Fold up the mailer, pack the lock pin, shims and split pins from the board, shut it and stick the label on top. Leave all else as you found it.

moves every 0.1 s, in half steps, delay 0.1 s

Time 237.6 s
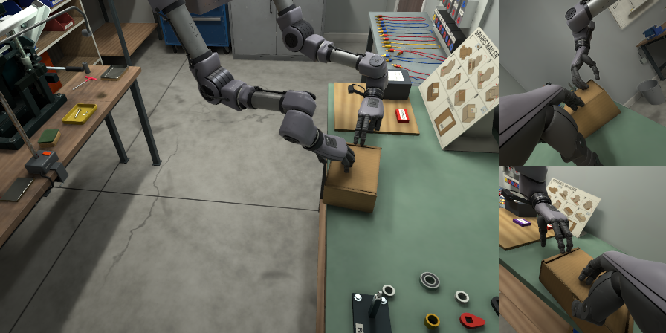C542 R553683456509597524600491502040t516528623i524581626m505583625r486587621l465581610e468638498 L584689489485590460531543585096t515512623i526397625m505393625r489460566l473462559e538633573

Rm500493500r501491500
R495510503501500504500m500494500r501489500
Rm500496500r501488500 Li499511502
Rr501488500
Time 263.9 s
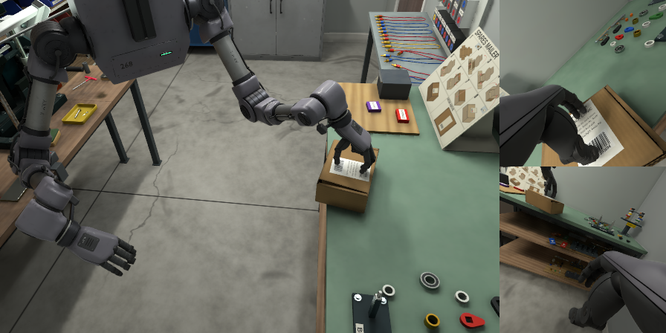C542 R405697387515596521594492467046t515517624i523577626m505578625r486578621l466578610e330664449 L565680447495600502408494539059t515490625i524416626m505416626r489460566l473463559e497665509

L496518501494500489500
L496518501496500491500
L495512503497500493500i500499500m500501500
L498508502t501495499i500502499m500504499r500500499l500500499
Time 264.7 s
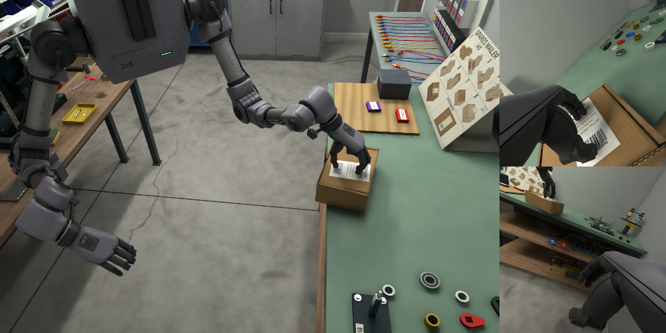C542 R405697386516596521594492467046t515517624i523577626m505578625r486578621l466578610e330664449 L564682447503600498408504539049t515485624i523421625m505421624r489460564l473463557e491669513

Lt501507500
Lr500500501l500500501
L500506500t500506500
L502506500500498500500m500499500
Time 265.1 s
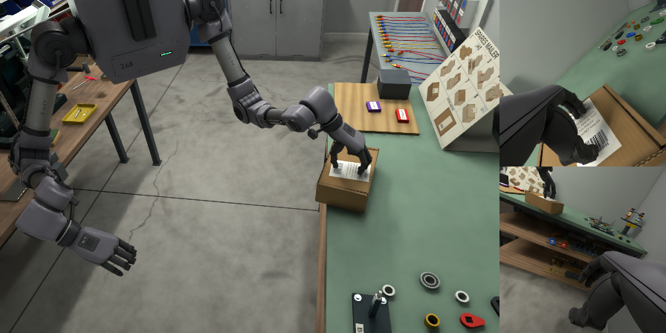C542 R405697386516596521594492467046t515517624i523577626m505578625r486578621l466578610e330664449 L564682447504600498408504539057t515489624i524417625m505418625r489460566l473463559e491669514

L508504500500494500500m500498500
L513504499502492500500
L519504496502490500500t500501501
L522504494500488500500m500498501
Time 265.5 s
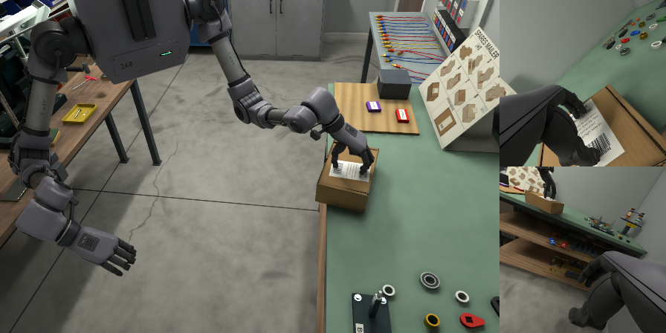C542 R405697386516596521594492467046t515517624i523577626m505578625r486578621l466578610e330664449 L566683447504600499406504535062t515494624i524417625m505417625r489460566l473463559e492668512

L523504497500488500500t500497501
L521506498500490500500t500494501
L517506497500492500500t500493500
L513506499500494500500t500492500m500498501
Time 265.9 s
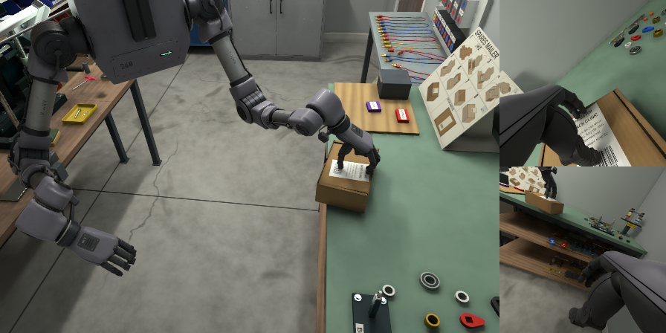C542 R405697386516596521594492467046t515517624i523577626m505578625r486578621l466578610e330664449 L570682446504600499404504528064t515496625i524417625m505417625r489460566l473463559e494667510

Lt501491500
Lt501492500m500497501
L502508500
Lt501493499
L500506500502500502500m500497500
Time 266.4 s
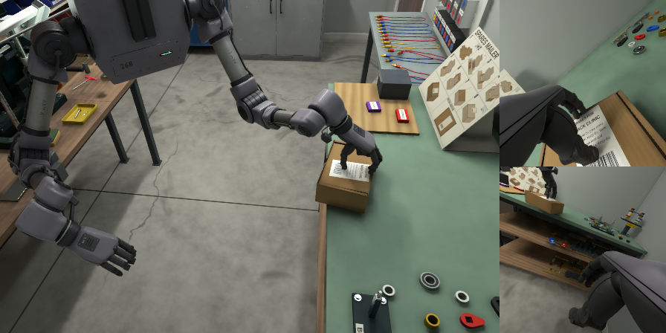C542 R405697386516596521594492467046t515517624i523577626m505578625r486578621l466578610e330664449 L571682446504600499404504526059t515491625i524417625m505417626r489460566l473463559e495666509

L487502503503506505500
L474496507504514509500t500499500
L466490507504520511500t500503500
L466486507503518513500t500504500m500501500
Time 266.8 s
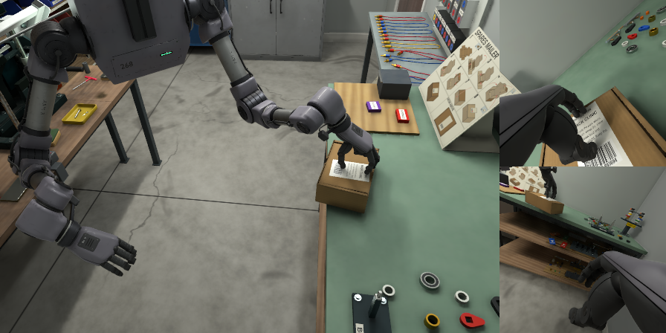C542 R405697386516596521594492467046t515517624i523577626m505578625r486578621l466578610e330664449 L568682447500600501405500532055t515485624i524417625m505414625r489460566l473463559e495666510

L461488510505512513500t500504500m500502500
L458494516505504513500m500502500
L469504512
L484510507501500504500
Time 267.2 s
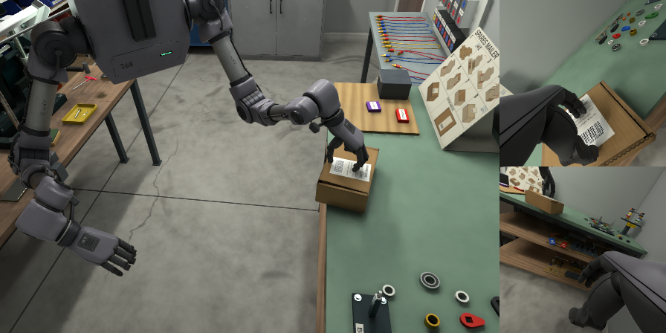C542 R405697386516596521594492467046t515517624i523577626m505578625r486578621l466578610e330664449 L559680449491600504408491538058t515489624i524417625m505416625r489460566l473463559e494667511

L495514503
L496516501m500501500
Lm500501500
hold
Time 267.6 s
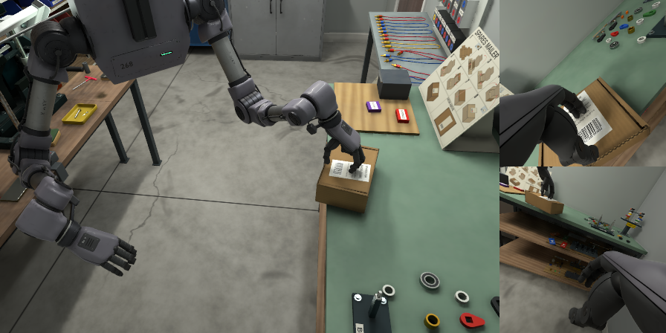C542 R405697386516596521594492467046t515517624i523577626m505578625r486578621l466578610e330664449 L558682450491600504408491538058t515490624i524417625m505416625r489460566l473463559e492668512

hold
L498492502
L495480503500500500500i500500501
L487478503494500489500
L477490503490500478500
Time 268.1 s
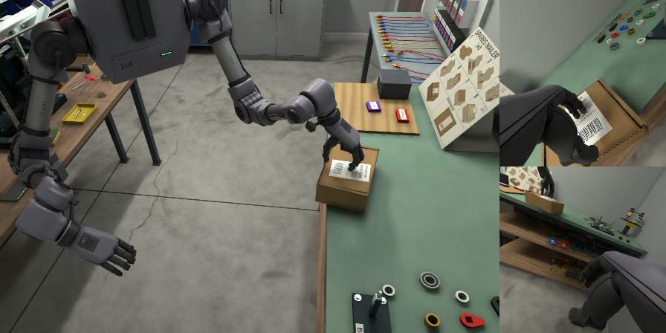C542 R405697386516596521594492467046t515517624i523577626m505578625r486578621l466578610e330664449 L557679450494600502408494538058t515490624i524416626m505417625r489460566l473463559e491669512

L466500505488500471500
L466502507486500468500
L470502506486500468500
L476506505486500468500
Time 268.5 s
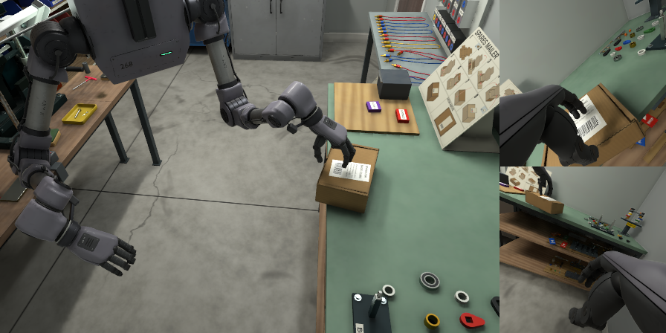C542 R405697386515596521594492467046t515517624i523577626m505578625r486578621l466578610e330664449 L552678451513599494409514538058t515490624i524416626m505417625r489460566l473463559e479673515

L481512502486500468500
L485518501486500468500
L488520499486500468500
L488522499486500468500i500500499
